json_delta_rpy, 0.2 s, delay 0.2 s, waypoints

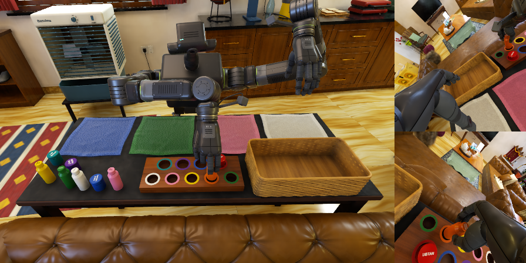R 661 65 97, 0 0 -100, 100 -1 0, 25, tips 14 26 124, 24 65 126, 6 66 125, -10 43 56, -22 42 51. L 457 342 258, 0 0 -100, -100 1 0, 96, tips 15 12 123, 21 -106 124, 4 -106 125, -13 -107 122, -28 -104 102. Base. Camera 1077 21 572, -77 0 -64, 1 100 -2

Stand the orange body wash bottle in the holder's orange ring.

{"right": {"position": {"x": -0.7, "y": -0.3, "z": -7.6}, "rotation": {"roll": 0.3, "pitch": -0.5, "yaw": 0.0}, "grip": 0.10, "thumb": {"thumb_x": 2.4, "thumb_y": 13.7, "thumb_z": -3.2}, "index": {"index_x": -1.6, "index_y": -9.1, "index_z": -2.9}, "middle": {"middle_x": -0.1, "middle_y": -5.5, "middle_z": -2.4}, "ring": {"ring_x": -0.5, "ring_y": -0.5, "ring_z": 0.4}, "little": {"little_x": 0.8, "little_y": -0.8, "little_z": 0.3}}, "left": {"position": {"x": 0.1, "y": 0.1, "z": 0.0}, "rotation": {"roll": 0.1, "pitch": -0.2, "yaw": 0.4}}, "base": {"forward": 0.2, "left": 0.2, "turn_left": 0.0}}
